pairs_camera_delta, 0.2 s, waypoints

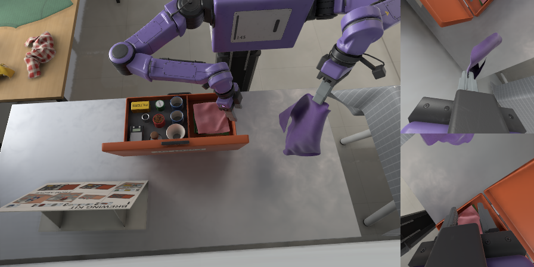R 136 -82 1035, 37 50 78, -38 85 -37, 48. L 341 -102 767, -14 68 72, 71 -44 55, 2. Base. Camera 1111, -1 -40 -92

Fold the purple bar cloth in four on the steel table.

R: position x=+0 y=+0 z=+0 | L: position x=-9 y=-15 z=-8 rotation rx=-1.0 ry=+0.4 rz=+2.0 grip=-2 | base forward=+0 left=+0 turn_left=+0.0
